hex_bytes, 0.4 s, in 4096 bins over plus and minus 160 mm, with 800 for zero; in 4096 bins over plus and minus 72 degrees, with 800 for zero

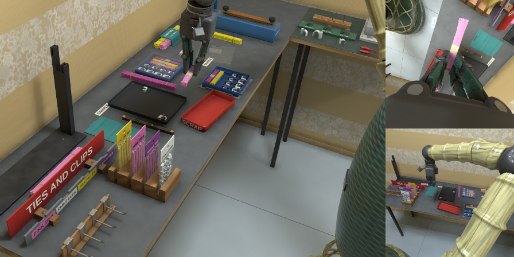R 46 595 1065, -3 100 1, -96 -3 29, 14. Base. Camera 841, 5 60 80, 100 -8 0

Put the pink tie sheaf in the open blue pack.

2967968067E97F2831E9C800800800
